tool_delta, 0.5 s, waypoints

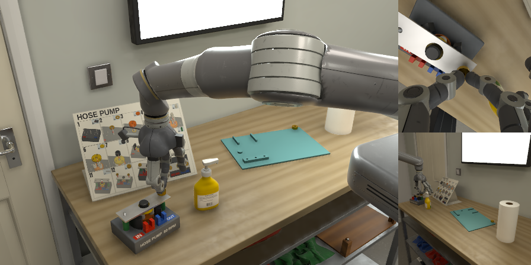R -107 579 830, 0 100 0, 26 0 97, 0, tips 0 -12 176, 30 95 176, 0 11 179, -30 95 176. Base. Camera 1535, -1 46 89, 100 1 0

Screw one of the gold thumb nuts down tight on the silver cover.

R501499498500500446511t500494500i500530481m500504500r500530481 B500500500
